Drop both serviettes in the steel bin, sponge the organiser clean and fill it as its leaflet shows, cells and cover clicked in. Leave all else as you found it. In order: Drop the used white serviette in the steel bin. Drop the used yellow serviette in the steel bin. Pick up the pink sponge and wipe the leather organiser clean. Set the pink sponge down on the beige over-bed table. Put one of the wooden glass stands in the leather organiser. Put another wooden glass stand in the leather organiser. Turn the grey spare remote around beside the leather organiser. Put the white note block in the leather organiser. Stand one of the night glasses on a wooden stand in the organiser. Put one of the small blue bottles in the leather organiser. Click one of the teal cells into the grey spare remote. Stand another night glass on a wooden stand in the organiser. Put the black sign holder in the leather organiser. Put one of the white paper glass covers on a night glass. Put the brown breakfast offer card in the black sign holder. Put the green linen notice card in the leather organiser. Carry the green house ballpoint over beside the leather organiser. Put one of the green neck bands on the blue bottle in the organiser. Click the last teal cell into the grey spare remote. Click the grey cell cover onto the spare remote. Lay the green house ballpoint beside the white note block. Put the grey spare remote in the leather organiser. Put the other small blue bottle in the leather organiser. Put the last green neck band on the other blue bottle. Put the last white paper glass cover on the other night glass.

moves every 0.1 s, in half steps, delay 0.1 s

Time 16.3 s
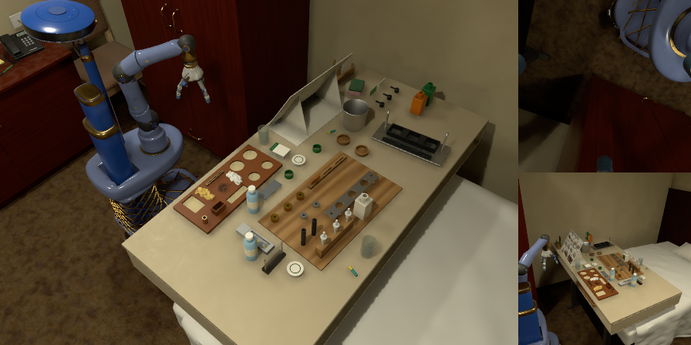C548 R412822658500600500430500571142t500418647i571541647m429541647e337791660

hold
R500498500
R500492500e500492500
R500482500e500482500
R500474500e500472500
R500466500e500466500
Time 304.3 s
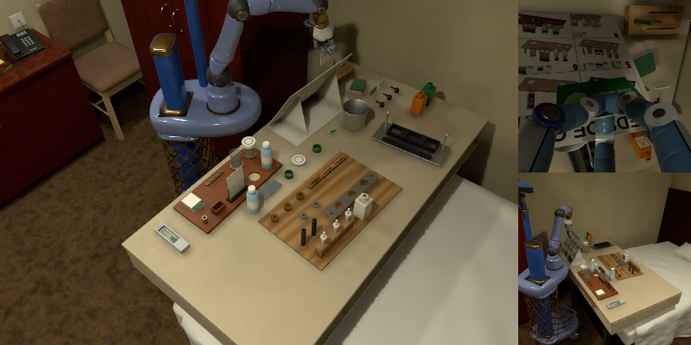C548 R558792687519596520593476528000t500495646i506504646m492505646e470721657

R437458401
R435464402
R433472401498498501500
R433480401
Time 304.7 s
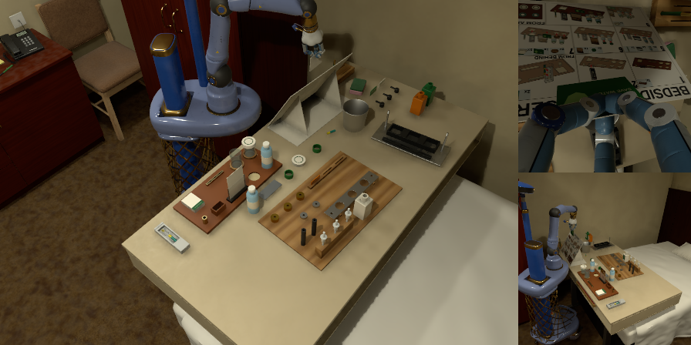C548 R544784666519596520593476528000t500495646i506504646m492505646e453717659

R427486399
R426492399
R423496403
R422500405
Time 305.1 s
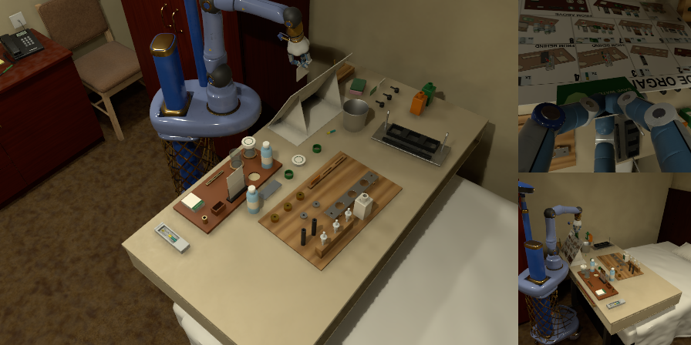C548 R528781645519596520593476529000t500495646i506504646m492505646e443716664

R419500404499498503500
R418502407
R417508410
R416514412498500501500
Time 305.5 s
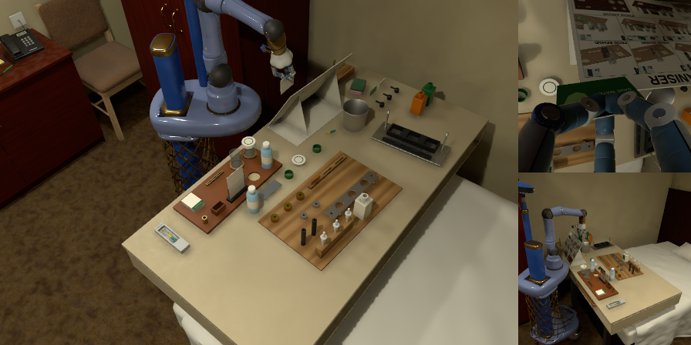C548 R510782625519596520593476529000t500495646i506504646m492505646e438716666

R416528417
R417540420
R419552424
R417558425498498501500
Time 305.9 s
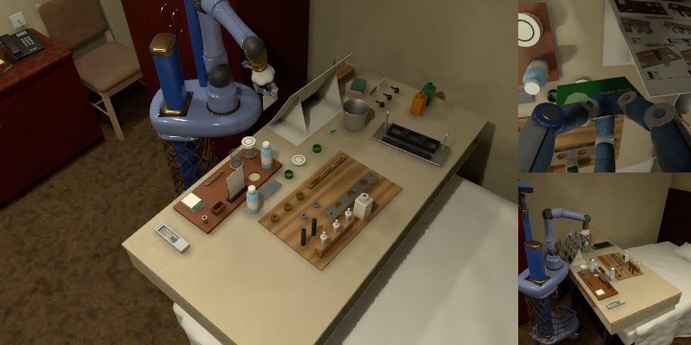C548 R492789608519596520592476529000t500495646i506504646m492505646e438716664

R416562428
R417562429
R416562432
R414562433
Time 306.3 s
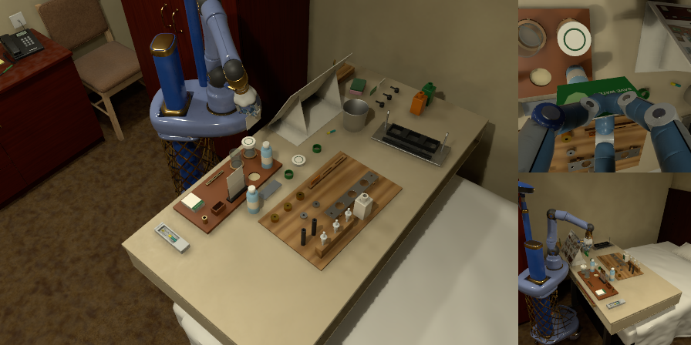C548 R474802594519596520592475530000t500495646i506504646m492505646e441716657

R412562434
R410562434
R410564439e502518425
R410566439496500502500
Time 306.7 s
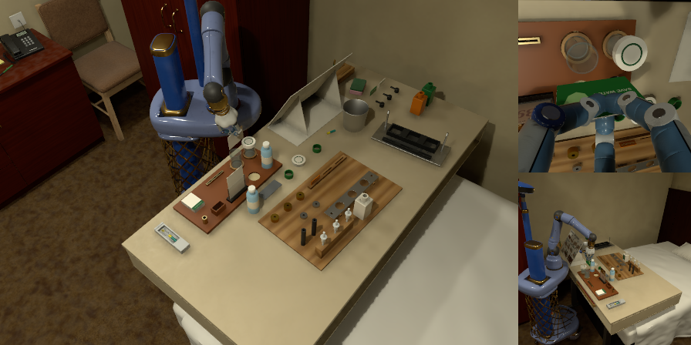C548 R456815580519596520592476530000t500495646i506504646m492505646e445718642

R415572445
R425578452
R437580460
R451574469
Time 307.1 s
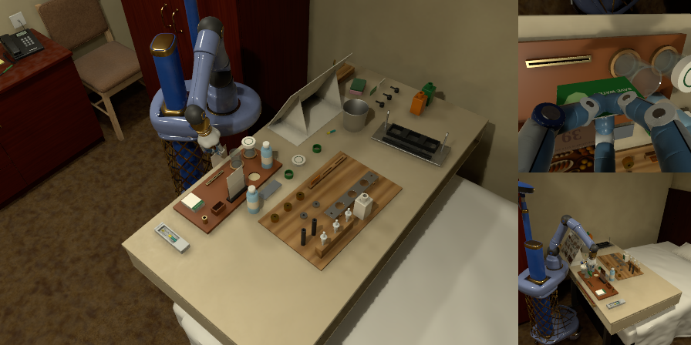C548 R438831570519596520592476531000t500495646i506504646m492505646e444724625

R467556479
R479536487
R491518493
hold
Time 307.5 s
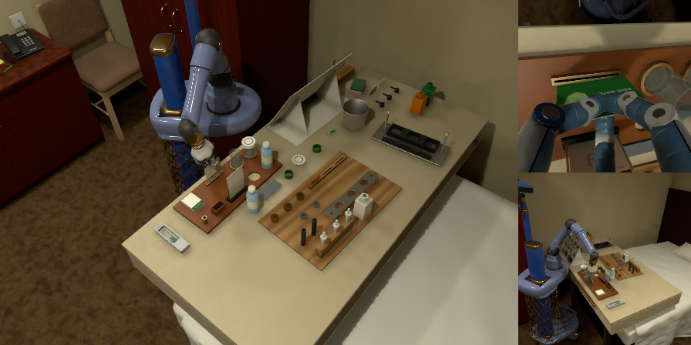C548 R432841566518596520592476531000t500495646i506504646m492505646e442730614

hold
hold
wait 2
R502500499
hold
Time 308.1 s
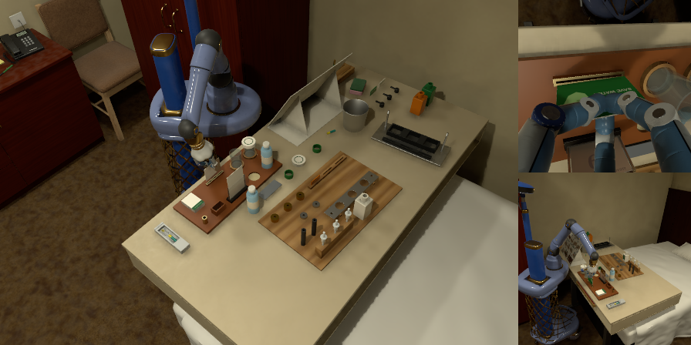C548 R432841566518597519592477531000t500495646i506504646m492505646e442730614

hold
hold
R500504500499500498500
R502506499497502499500
R502508499497504499500
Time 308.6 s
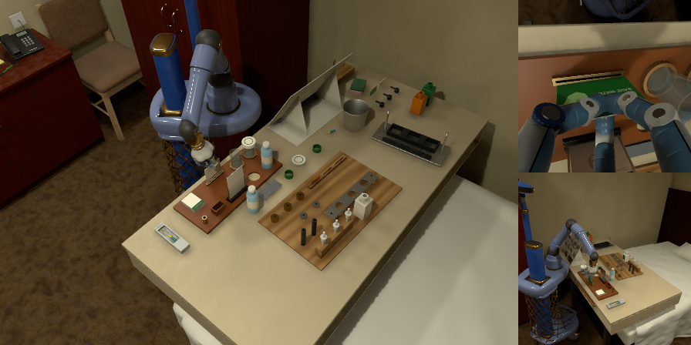C548 R432842566518596519592476531000t500495646i506504646m492505646e442730614

R503510501
R501510502500502500500
R500508500
hold
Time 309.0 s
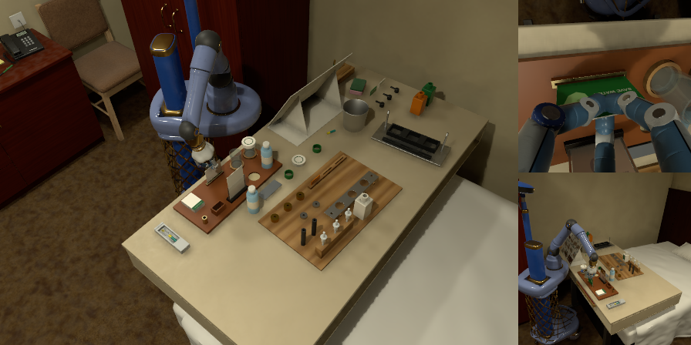C548 R433844566519597518593477529000t500495646i506504646m492505646e442731613

hold
R500500500
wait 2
R500502500
R500504500
R500506500
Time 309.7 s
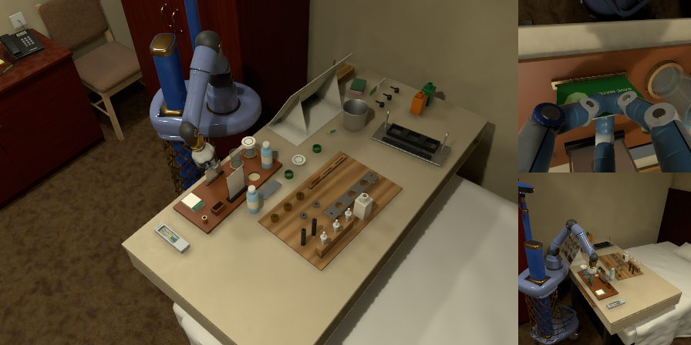C548 R432845566519597518593477529000t500495646i506504646m492505646e442731613

R500508500
R500510500
R500510500
R500510500
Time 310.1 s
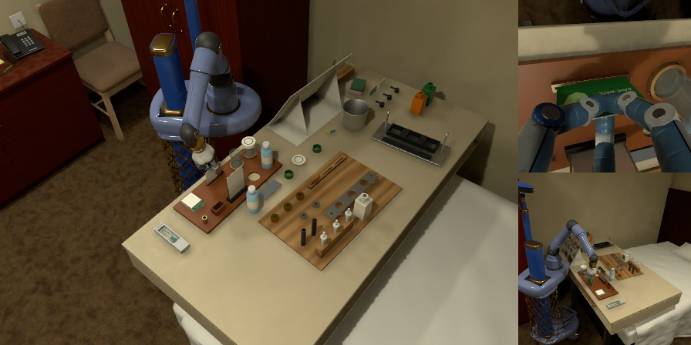C548 R432847566519597518593477529000t500495646i506504646m492505646e441732612

R500510500
R502508499
R502508499
R500510500
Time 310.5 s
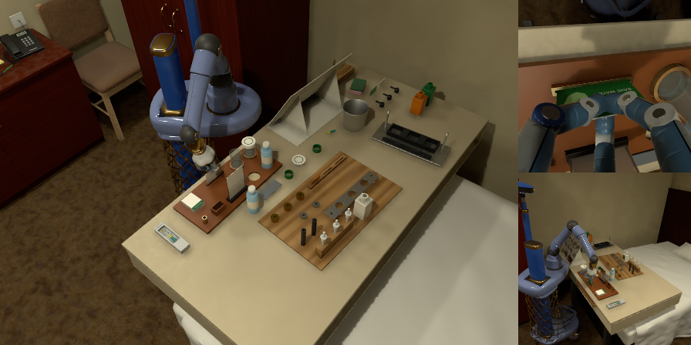C548 R433849565519597518593477529000t500495646i506504646m492505646e441733611

R500510500
hold
R501498502
hold
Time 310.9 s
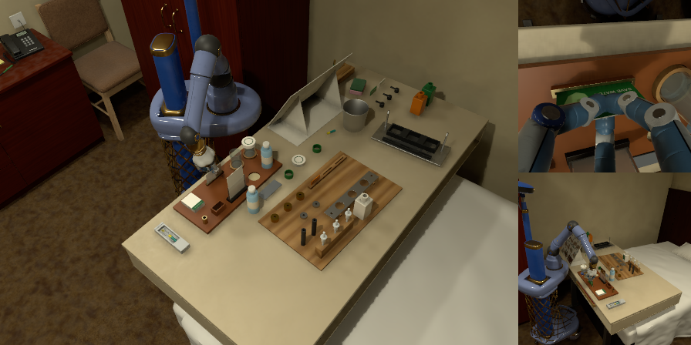C548 R432850565519597517593477529000t500495646i506504646m492505646e441733610

R500500500
hold
R500500500
hold
Rt500507497i492495495m509494495
Rt500501500i499499500m501499500
Rt500499500i501500500m499500500
Rt500499500i501501500m499501500
Rt500498499i501501499m499501499
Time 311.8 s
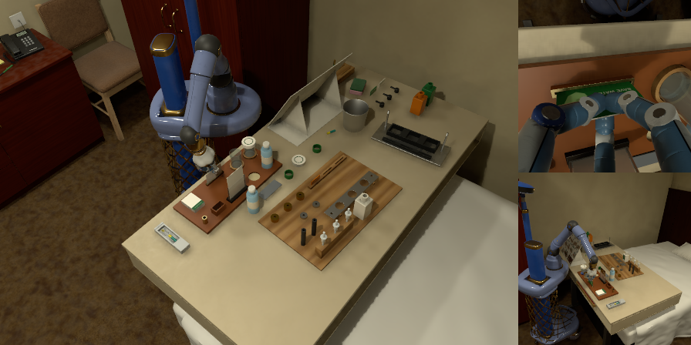C548 R432849565519597517593477529002t500493647i507504647m490506647e441733610

Rt500498499i502501499m498501499
Rt500491500i507504500m493504499
Rt500490500i507504500m492504499
Rm495503500
Ri504502500m499500500
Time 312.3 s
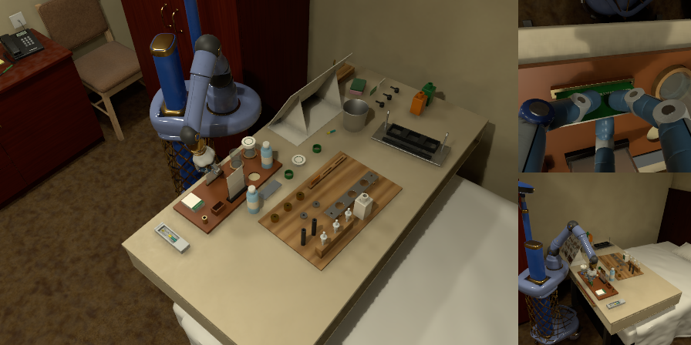C548 R433850566519597518593477529015t500485646i512508646m485509646e441733610

Ri502501501m501499501
hold
hold
hold
R500494500
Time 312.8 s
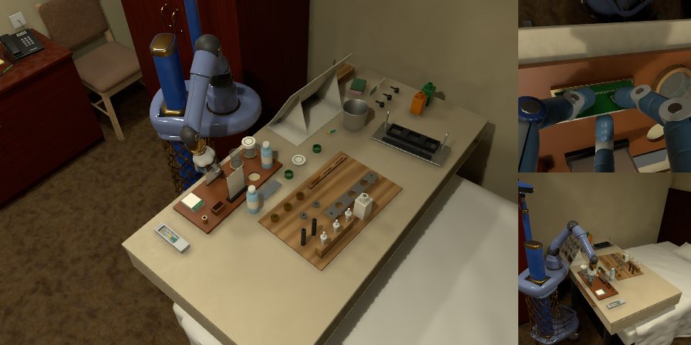C548 R433850566519597518593477529021t500482646i516510647m484509647e441733610

R501488502
R505478502500502500500
R511468504t500498501i501501500m499501500
R520462511501504502500
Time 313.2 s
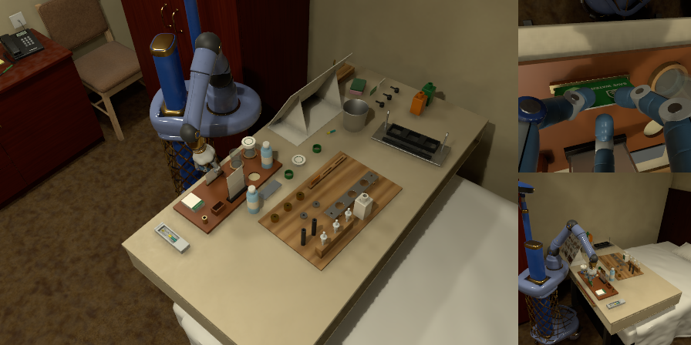C548 R433846566519597517593477528021t500482646i516510647m484509647e442732612

R532460519501508502500
R549460527503514501500t500499500
R564458536503518503500
R576454543503520503500
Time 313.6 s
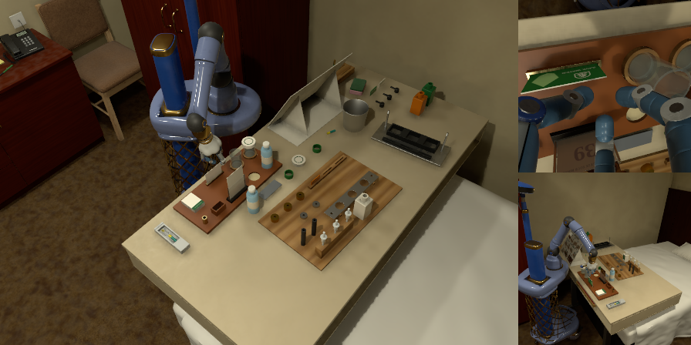C548 R442838570519597516595478521024t500480647i517510647m483510647e444727620

R586448552505522502500
R592444556506526504500
R592444556506526504500
R592442560508526503500
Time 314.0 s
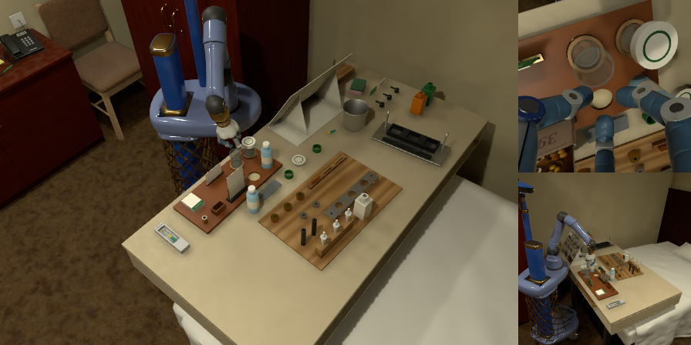C548 R460827581519597515598481503024t500480647i517510647m483510647e447720636

R592442565508526503500
R592442565505526502500
R590442566505526502500
R587440569507526501500
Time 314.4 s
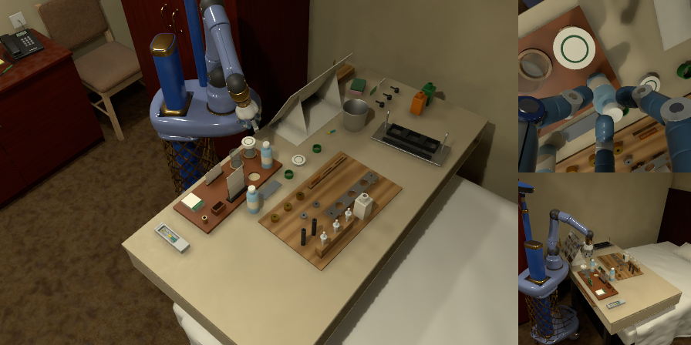C548 R480814595519597515597483483024t500480647i517510647m483510647e444716652

R584442568507526501500
R586442572506528504500
R585442574508528503500
R583448575507528501500
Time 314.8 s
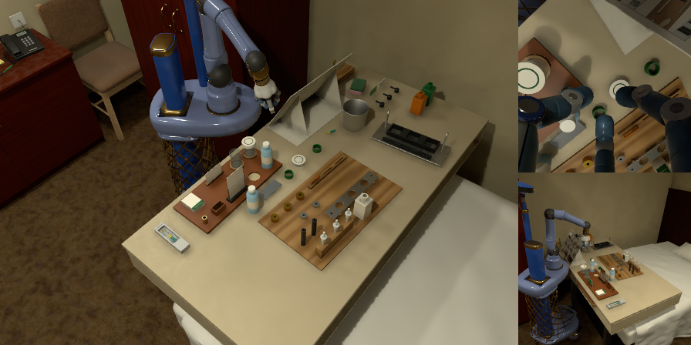C548 R498802609519597514592487463024t500480647i517510647m483510647e440716661

R582456578507528501500
R583466586508528503500
R584478588508530503500
R583490590507530501500
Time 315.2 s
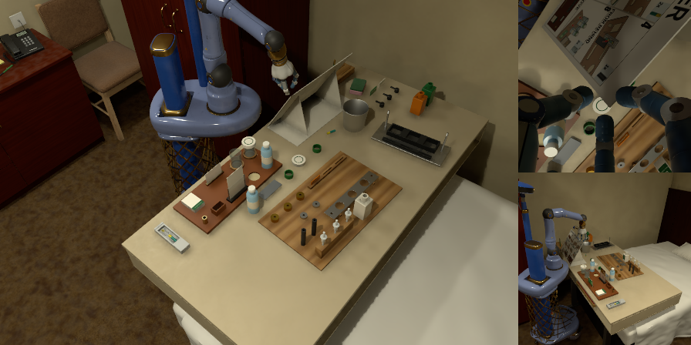C548 R516793627520597514582491444024t500480647i517510647m483510647e439716665

R580496594507530501500
R579498596507530501500
R578500599508532503500
R574500601507532501500
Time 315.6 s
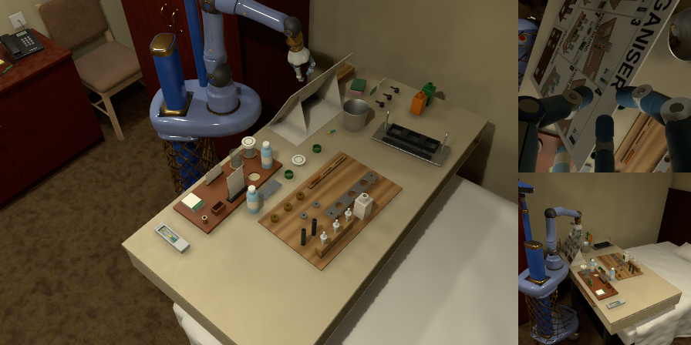C548 R533792647521597513567495426024t500480647i517510647m483510647e443716663

R573504601507530501500
R570508605507530501500
R570514605507530501500
R563524605507530501500
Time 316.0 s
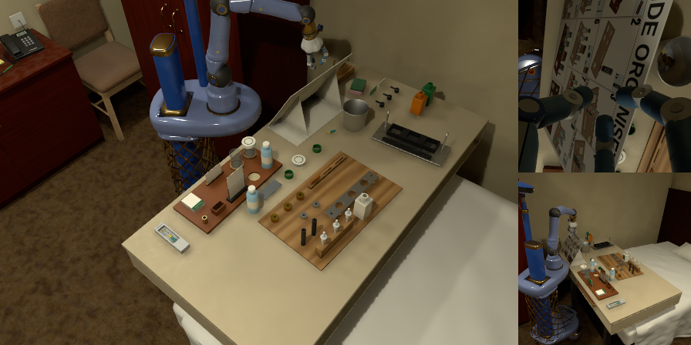C548 R548794668521597512549500413024t500479647i517510647m483510647e453717659

R561532604507530501500
R557540606507530501500
R554546603507528501500e580530509
R551550602506526499500
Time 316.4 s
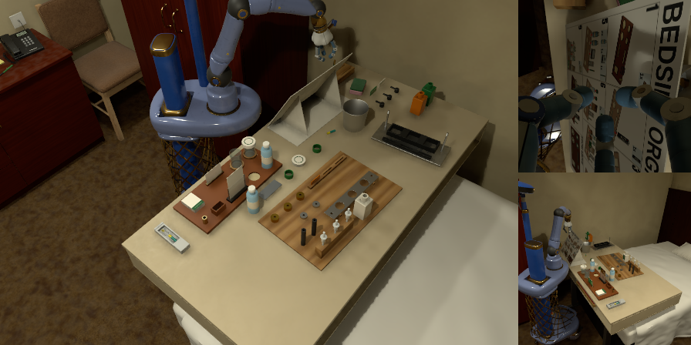C548 R561801691521597512529505404024t500479647i517510647m483510647e470721659

R549554603506526499500
R546556604507526501500
R542554602507528501500
R538550592504524500500
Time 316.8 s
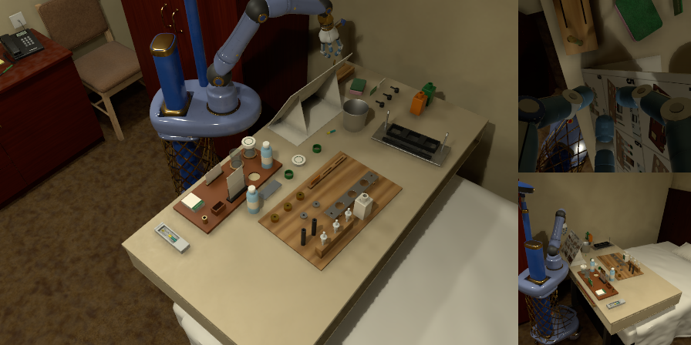C548 R571812713522597511509509401024t500479647i517510647m483510647e486729666

R533544580504520500500
R523532558504514498500
R515520535504510498500
R507510516
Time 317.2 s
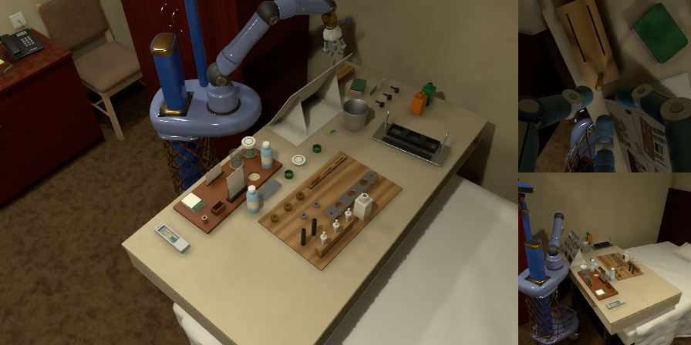C548 R576820728523597511496512401024t500479647i517510647m483510647e496739677

hold
hold
hold
R499510498
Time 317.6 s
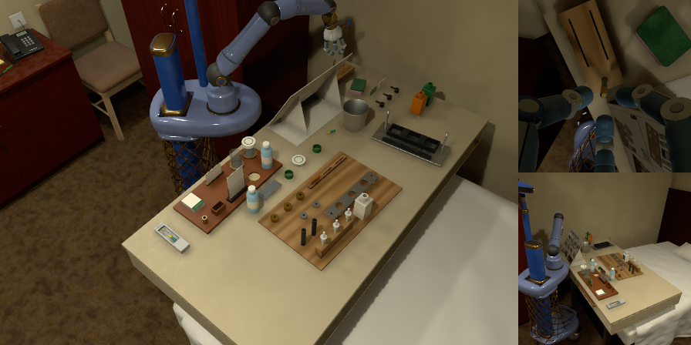C548 R577821729523597511495513401024t500479647i517510647m483510647e497740678

R499524498
R499542498
R497558497e514512496
R497558499
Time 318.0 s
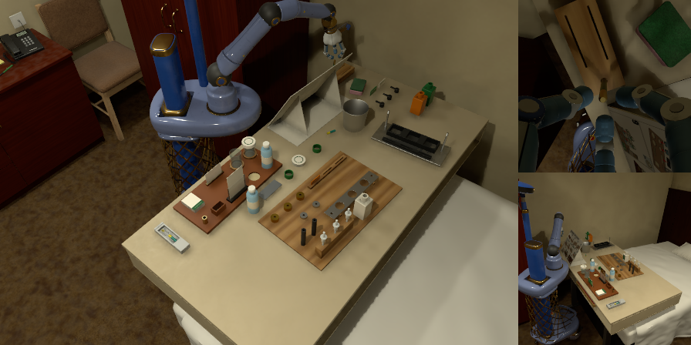C548 R577828729523597511495513401024t500479647i517510647m483510647e498741678

R497552499
R500534500
R500518500
R499508498
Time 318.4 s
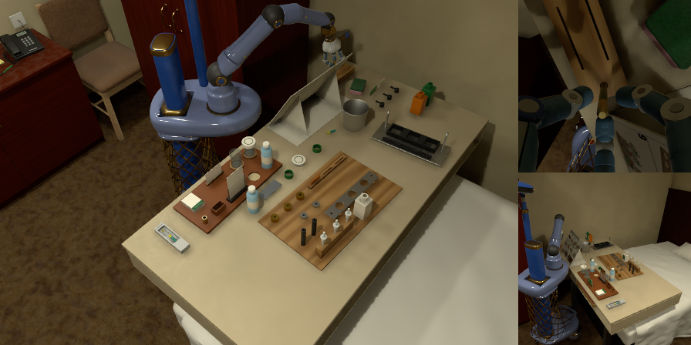C548 R577837729523597511495513401024t500479647i517510647m483510647e501744679

hold
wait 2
Rt500506500i495497500m505497500
hold
Rt500506500i495497500m505497500
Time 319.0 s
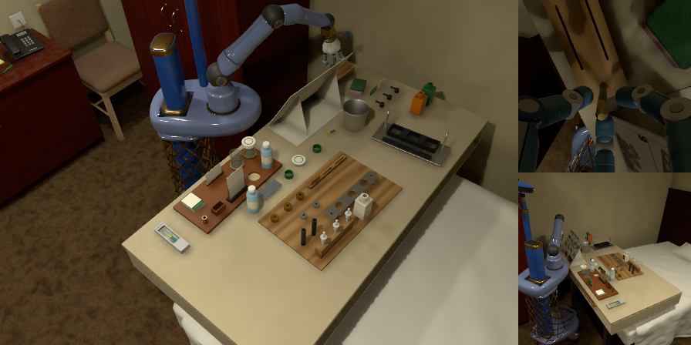C548 R576838728523597511495513401022t500481647i516510647m484510647e501744679

Rt500506500i495496500m505497500
Rt500506500i495496500m505497500
Rt500506500i495497500m505497500
Rt500500499i494497499m501499499
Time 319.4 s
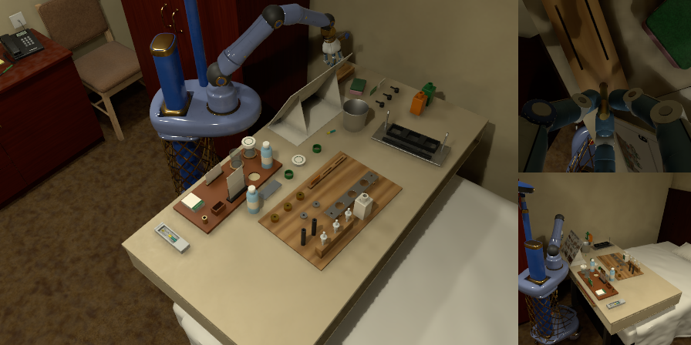C548 R576838728523597511495513401008t500488647i510506647m489507648e501744679

Rt500505497i495497496m506496496
Rt500509495i490494493m511493493
Rt500512494i488493492m514492491
Rt500510496i490494495m511493494
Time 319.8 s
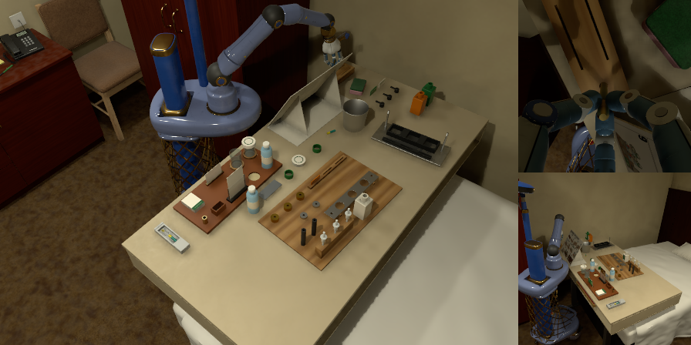C548 R576838728523597511495513401006t500489647i508505647m490506647e501744679

Rt500509496
Ri490494494
hold
hold
R500494500
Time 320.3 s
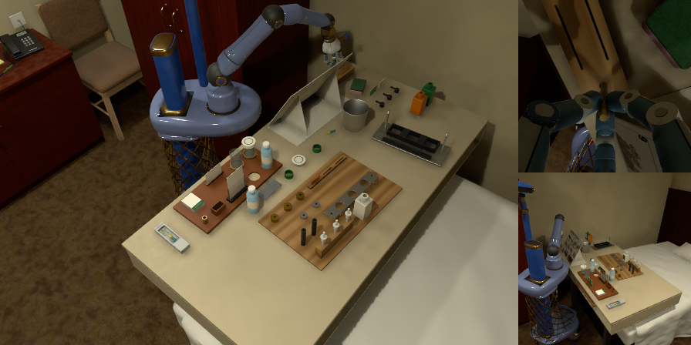C548 R576838728523597511495513401005t500489647i508505647m490506647e501744679

R500486500
R500476500
R499466498
R495448493500502500500
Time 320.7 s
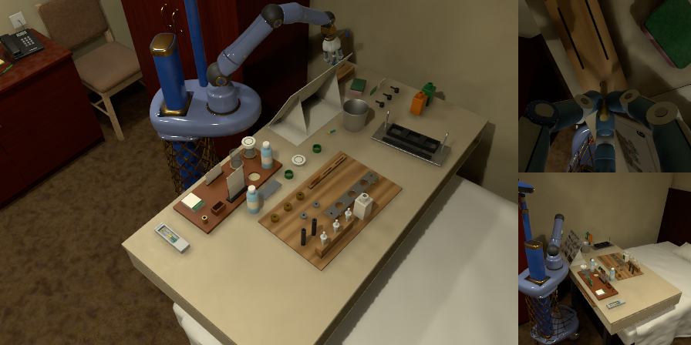C548 R576834728523597511495513401005t500489647i508505647m490506647e500743678

R490432487500504500500
R483420475501506502500
R476412465502510504500t500509495m512492493
R466410452500514504500t500511494i489493493m513491492
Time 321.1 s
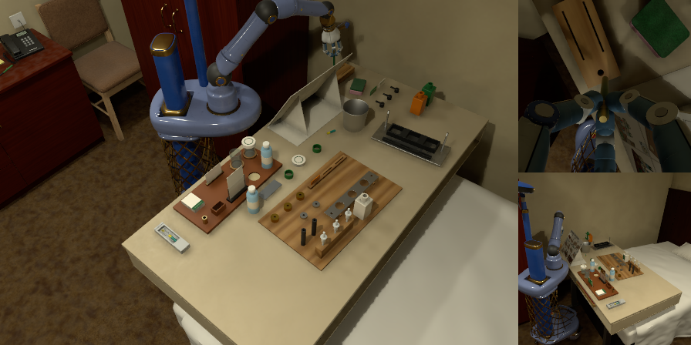C548 R574819725523597511491513401005t500489647i508505647m490506647e495737676

R458416438500518504500i488492492m514490491
R447432423501524506500t500512494i487492492m515490491
R442446412501526508500
R438456407501528508500
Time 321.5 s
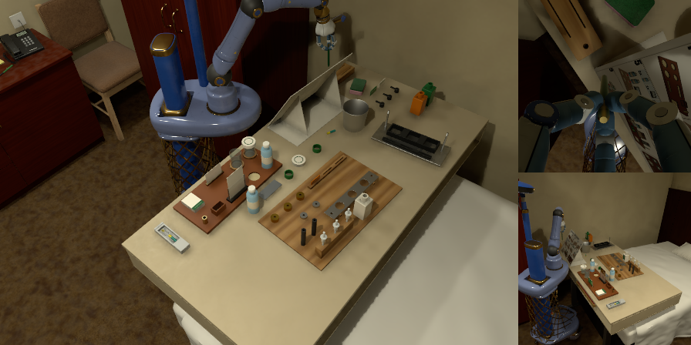C548 R564803710522597509476514404004t500490647i508505647m490506647e481727670

R435464402500530509500
R435466400500530509500
R435466400500530509500
R433466401499530507500
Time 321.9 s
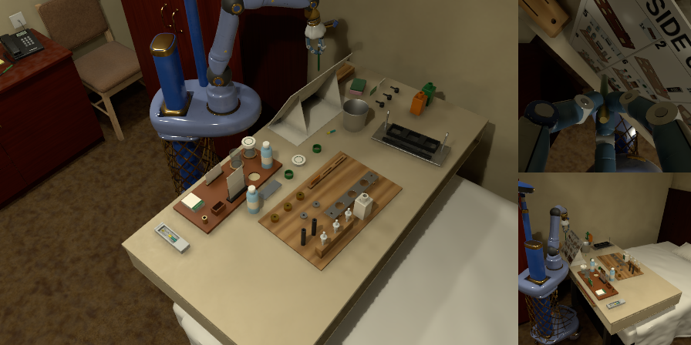C548 R550795690519598506456514411004t500490647i508505647m490506647e464719664

R433468401499530507500
R434466398499530507500
R434466398499532507500
R435466400499532507500
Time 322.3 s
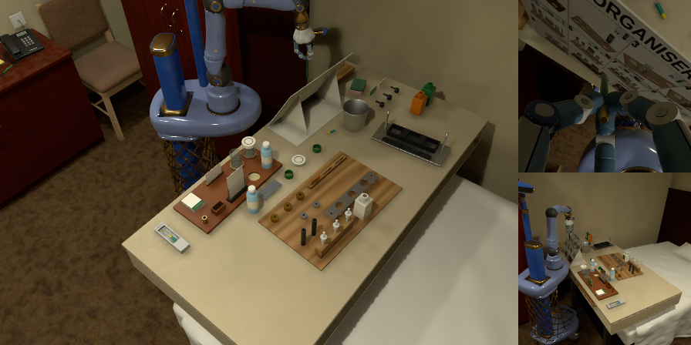C548 R536788668517599502437512423004t500490647i508505647m490506647e446716663

R435466400499530507500
R435466400498530505500
R435468400496530506500m514489490
R432472399496532506500e470504517
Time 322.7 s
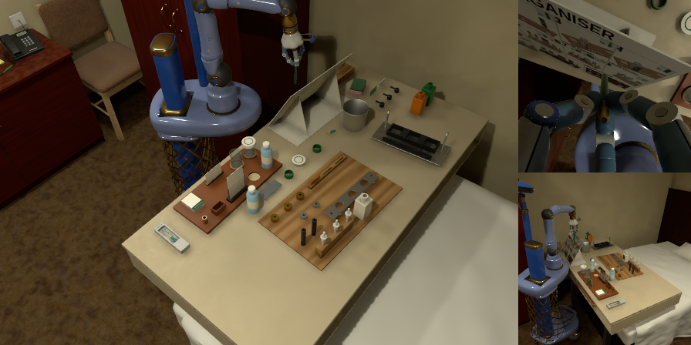C548 R521780647514599499421510439004t500490647i508505647m490506647e434716664

R435478400498532505500
R435490400498532505500
R434500398495530504500
R433512396495530504500
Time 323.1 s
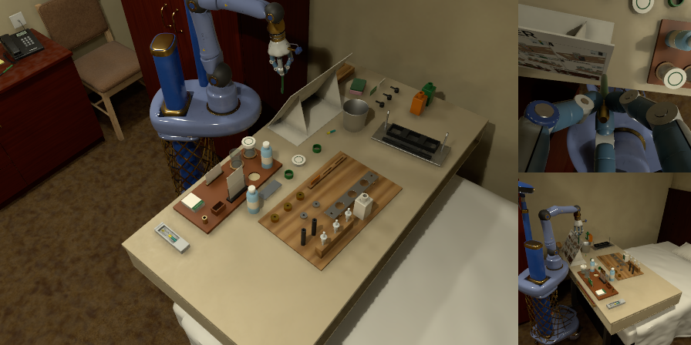C548 R507777626511599495409508459004t500490647i508505647m490506647e429717667

R433522396497532503500
R433526396497532503500
R433528396495532502500
R433528396495532502500
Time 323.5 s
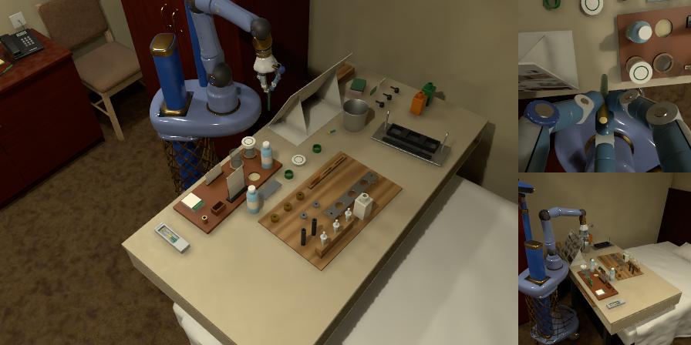C548 R493781605508599492402506480004t500490647i508505647m490506647e429717667

R433528396495532502500
R434526398495530502500
R434526398494530501500
R434528398494532501500
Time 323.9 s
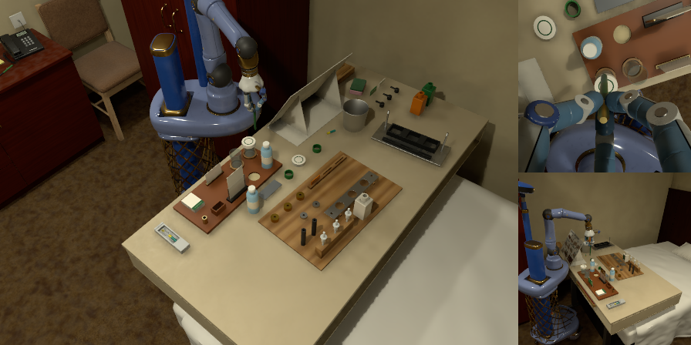C548 R478787583505599488400505502004t500490647i508505647m490506647e435716662

R433528396494532501500
R432528394494532501500
R431528397494532501500
R431528397494530501500
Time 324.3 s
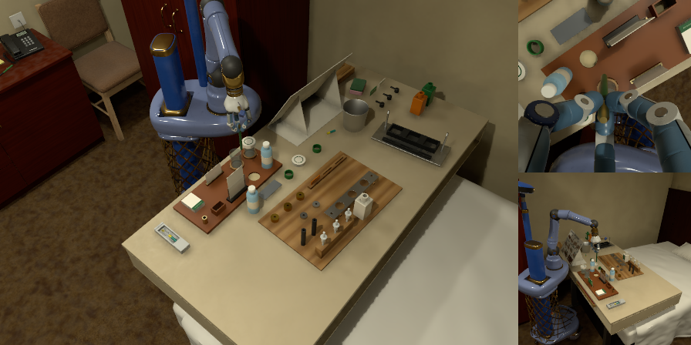C548 R464793561502599485403506526004t500490647i508505647m490506647e444716651

R433530396493530499500
R434536398491530500500
R436542403491530500500
R438552407493528499500
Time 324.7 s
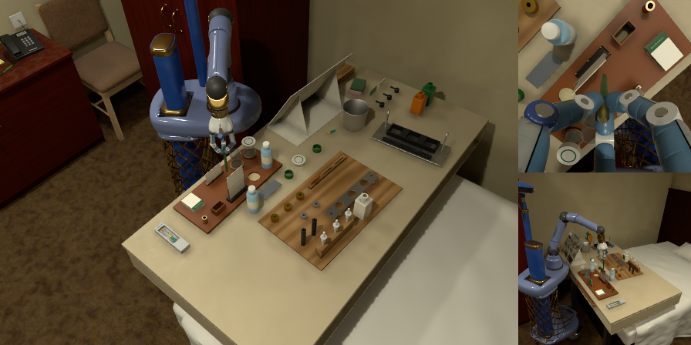C548 R450799540499598481411508546004t500490647i508505647m490506647e453721634

R439564411493526499500
R443572414493526499500
R445576419493526499500
R451570428493522499500
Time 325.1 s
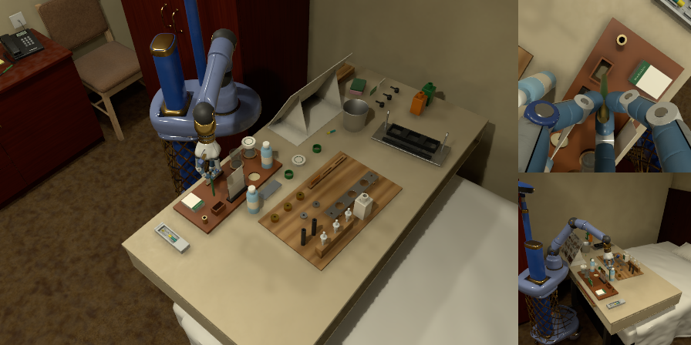C548 R437813522496598479422510562004t500490647i508505647m490506647e456731615

R458562438493518499500
R471544458493512499500
R482530473496508500500t499512494i488492492
R492514486
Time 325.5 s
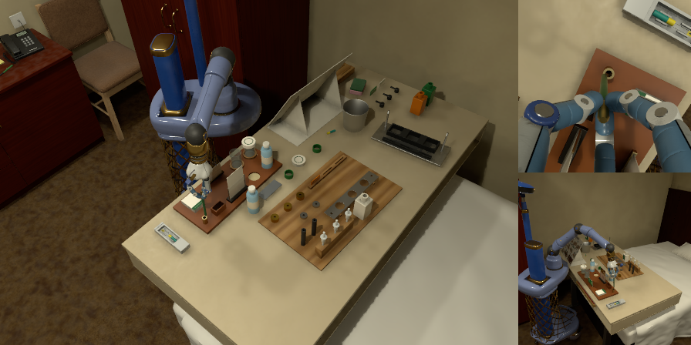C548 R429824511495597476430513570004t500490647i508505647m490506647e454742602

R498504495498502501500t499510495i491493494m513491492
Rt499509496i493494496m511492494
Rt499509496m511492493
Rt499509496
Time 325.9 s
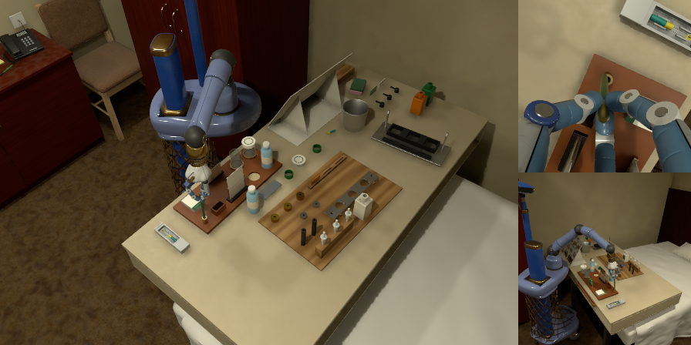C548 R429825509494597475431514571005t500489647i508504647m490506647e454743601

R497500497508500499500t499510495
R494500496514500498500
R494502496514500498500
R497504497510500498500
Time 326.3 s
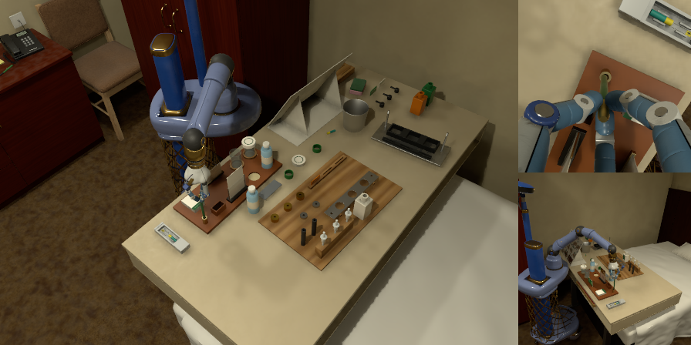C548 R428825509495598482431510572005t500489647i509504647m490506647e453746598

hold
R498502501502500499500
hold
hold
